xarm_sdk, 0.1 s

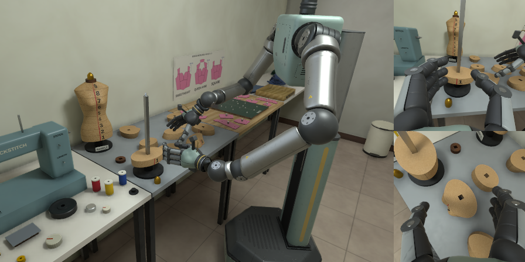R 581 9 119, 64 17 -75, 38 -92 13, 123, tips 0 -71 145, 23 70 146, 0 70 147, -23 70 147. L 567 276 181, 77 -63 0, -63 -77 -1, 45, tips 0 32 145, 23 -30 146, 0 -31 146, -23 -30 146. Base. Camera 452 1197 674, 2 -91 -41, -100 -4 5
right.set_servo_cartesian([581.3, 8.9, 118.9, 170.5, -40.7, 28.9])
right.set_gripper_position(830)
right.move_thumb(0.0, -71.2, 144.9)
right.move_index(23.0, 70.0, 146.5)
right.move_middle(0.0, 69.7, 146.6)
right.move_ring(-23.0, 70.2, 146.5)
left.set_servo_cartesian([567.5, 275.8, 180.8, -73.9, -89.4, -145.4])
left.set_gripper_position(304)
left.move_thumb(0.0, 32.2, 144.9)
left.move_index(23.0, -30.1, 146.5)
left.move_middle(0.0, -30.5, 146.5)
left.move_ring(-23.0, -30.4, 146.5)
base.move(0.0, 0.0, 0.0)

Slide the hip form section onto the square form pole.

right.set_servo_cartesian([554.7, -35.1, 111.0, 170.5, -39.6, 22.4])
right.set_gripper_position(833)
right.move_thumb(0.0, -71.2, 144.8)
right.move_index(23.0, 69.6, 146.3)
right.move_middle(0.0, 69.8, 146.5)
right.move_ring(-23.0, 70.0, 146.6)
left.set_servo_cartesian([567.6, 275.8, 180.7, -82.6, -89.4, -136.7])
left.set_gripper_position(305)
left.move_thumb(0.0, 32.2, 145.0)
left.move_index(23.0, -30.2, 146.4)
left.move_middle(0.0, -29.8, 146.5)
left.move_ring(-23.0, -29.7, 146.5)
base.move(0.2, 0.1, 0.0)
